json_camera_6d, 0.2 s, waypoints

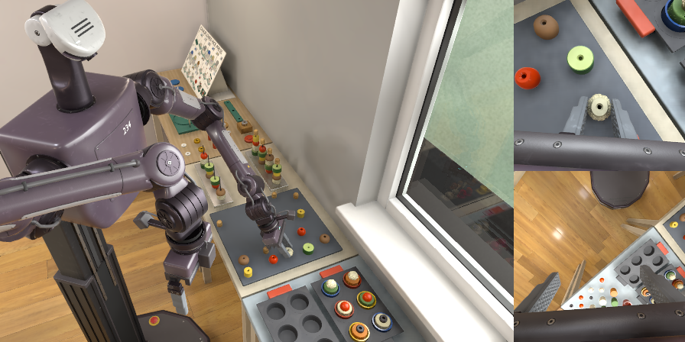R -122 216 809, 0 76 65, 27 -62 73, 110. L 105 272 1427, 49 73 48, -22 63 -74, 31. Base. Camera 1166, 0 -76 -65
{"right": {"position": [-0.122, 0.216, 0.809], "rotation": [-0.963, -0.175, 0.206, 0.270, -0.623, 0.734], "gripper": 0.110}, "left": {"position": [0.105, 0.272, 1.427], "rotation": [0.845, -0.255, -0.471, -0.224, 0.631, -0.743], "gripper": 0.031}, "base": [0.000, 0.000, 0.000]}

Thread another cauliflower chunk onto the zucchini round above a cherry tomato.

{"right": {"position": [-0.122, 0.216, 0.808], "rotation": [-0.963, -0.174, 0.206, 0.270, -0.624, 0.734], "gripper": 0.110}, "left": {"position": [0.104, 0.273, 1.427], "rotation": [0.844, -0.256, -0.471, -0.224, 0.631, -0.743], "gripper": 0.025}, "base": [0.000, 0.000, 0.000]}
